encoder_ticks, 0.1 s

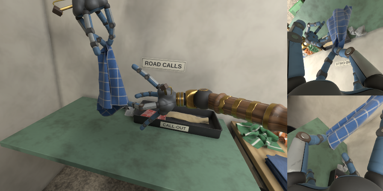R joints 75 53 -116 108 131 -44 -2, 517 -22 234, 0 98 -18, 100 0 0, 74, tips 0 -47 179, 146 0 158, 0 47 179, -143 0 160. L joints 60 106 -84 144 87 -62 9, 508 107 469, 30 -30 -91, -13 93 -35, 0, tips 0 8 179, 116 0 177, 0 -11 179, -116 0 177. Torso joints 479. Base. Camera -42 -196 485, 90 22 -36, 26 -96 6
2897,2651,733,3276,3534,1544,2029,74,0,-47,179,146,0,158,0,47,179,-143,0,160,2732,3252,1092,3681,3036,1345,2152,0,0,8,179,116,0,177,0,-11,179,-116,0,177,479,0,0,2048

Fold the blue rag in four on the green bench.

2896,2651,734,3277,3533,1544,2030,72,0,-44,179,145,0,158,0,45,179,-147,0,157,2732,3252,1092,3681,3036,1345,2152,0,0,-3,172,116,0,177,0,6,169,-115,0,177,479,0,0,2048
